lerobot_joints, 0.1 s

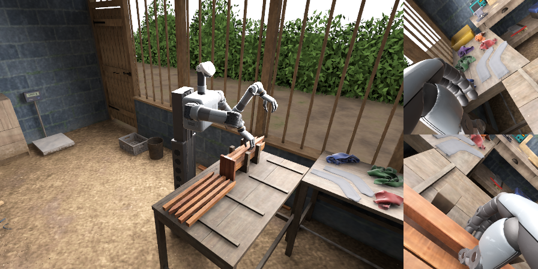R joints 91 25 -104 123 47 -89 137, 411 84 960, 1 0 -100, 98 -18 1, 19, tips 17 30 122, 25 66 124, 6 66 124, -14 65 121. L joints 8 37 28 136 53 -100 6, 479 378 1168, 19 -4 -98, -96 18 -19, 32, tips 17 -23 123, 26 -71 125, 6 -71 124, -15 -72 121. Torso joints 725. Base. Camera 804 -1440 1815, -41 80 -44, 89 46 0
{"right_j1.pos": 91.3, "right_j2.pos": 25.2, "right_j3.pos": -103.9, "right_j4.pos": 123.4, "right_j5.pos": 47.0, "right_j6.pos": -88.6, "right_j7.pos": 136.6, "right_grip.pos": 20, "right_thumb_x.pos": 17.1, "right_thumb_y.pos": 30.3, "right_thumb_z.pos": 122.5, "right_index_x.pos": 25.2, "right_index_y.pos": 65.8, "right_index_z.pos": 123.8, "right_middle_x.pos": 5.6, "right_middle_y.pos": 65.6, "right_middle_z.pos": 123.6, "right_ring_x.pos": -14.1, "right_ring_y.pos": 64.5, "right_ring_z.pos": 121.0, "left_j1.pos": 8.4, "left_j2.pos": 37.3, "left_j3.pos": 28.0, "left_j4.pos": 135.6, "left_j5.pos": 52.6, "left_j6.pos": -99.9, "left_j7.pos": 6.2, "left_grip.pos": 33, "left_thumb_x.pos": 16.6, "left_thumb_y.pos": -22.5, "left_thumb_z.pos": 123.3, "left_index_x.pos": 25.7, "left_index_y.pos": -70.9, "left_index_z.pos": 124.6, "left_middle_x.pos": 5.6, "left_middle_y.pos": -71.2, "left_middle_z.pos": 124.1, "left_ring_x.pos": -14.8, "left_ring_y.pos": -71.9, "left_ring_z.pos": 121.1, "t1.pos": 725.5, "forward.pos": 0.0, "left.pos": 0.0, "turn_left.pos": 0.0}

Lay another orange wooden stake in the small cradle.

{"right_j1.pos": 90.5, "right_j2.pos": 25.1, "right_j3.pos": -104.9, "right_j4.pos": 124.6, "right_j5.pos": 45.5, "right_j6.pos": -89.0, "right_j7.pos": 138.0, "right_grip.pos": 4, "right_thumb_x.pos": 19.3, "right_thumb_y.pos": 60.4, "right_thumb_z.pos": 109.5, "right_index_x.pos": 23.3, "right_index_y.pos": 46.6, "right_index_z.pos": 116.9, "right_middle_x.pos": 5.6, "right_middle_y.pos": 56.8, "right_middle_z.pos": 120.4, "right_ring_x.pos": -13.2, "right_ring_y.pos": 57.8, "right_ring_z.pos": 119.0, "left_j1.pos": 8.3, "left_j2.pos": 37.3, "left_j3.pos": 28.1, "left_j4.pos": 135.5, "left_j5.pos": 52.6, "left_j6.pos": -99.8, "left_j7.pos": 6.1, "left_grip.pos": 34, "left_thumb_x.pos": 16.7, "left_thumb_y.pos": -22.2, "left_thumb_z.pos": 123.3, "left_index_x.pos": 25.3, "left_index_y.pos": -71.2, "left_index_z.pos": 124.7, "left_middle_x.pos": 5.6, "left_middle_y.pos": -71.4, "left_middle_z.pos": 124.2, "left_ring_x.pos": -15.2, "left_ring_y.pos": -72.3, "left_ring_z.pos": 121.2, "t1.pos": 725.6, "forward.pos": 0.0, "left.pos": 0.0, "turn_left.pos": 0.0}
